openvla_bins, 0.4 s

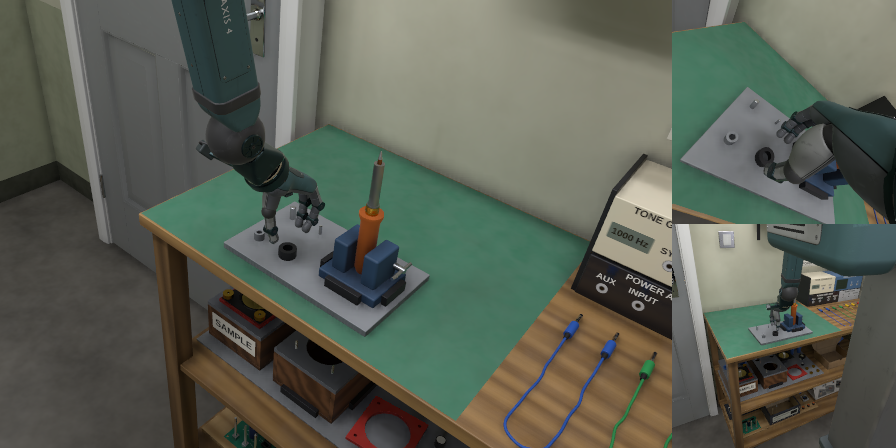R -76 8 983, -9 81 58, 73 -34 59, 44, tips 15 17 124, 24 76 126, 7 76 125. Camera 650, 9 -81 -58

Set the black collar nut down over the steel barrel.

127 133 131 128 128 128 117 128 128 128 128 128 128 128 128 128
